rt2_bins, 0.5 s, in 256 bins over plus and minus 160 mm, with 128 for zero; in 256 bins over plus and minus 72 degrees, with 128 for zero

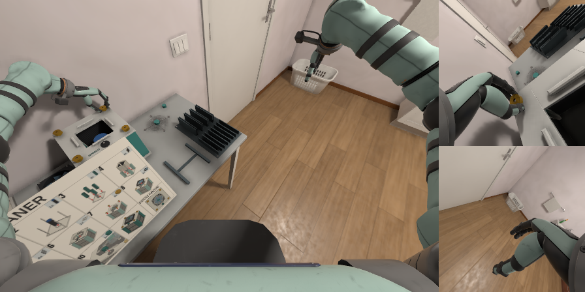R 620 -322 325, -3 0 -100, 84 -54 -3, 69, tips 12 -2 104, 18 80 105, 3 80 105. L 597 491 188, 0 0 -100, -84 54 0, 17, tips 16 -24 104, 17 -54 106, 4 -53 105. Base. Head 0 52. Camera 102 1 620, 57 0 -82, 0 -100 0

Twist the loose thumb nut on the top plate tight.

0 128 128 128 128 128 128 38 128 128 128 128 128 128 128 128 128 128 128 128 128 128 120 225 129 140 132 128 118 132 128 125 129 128 128 128 128 128
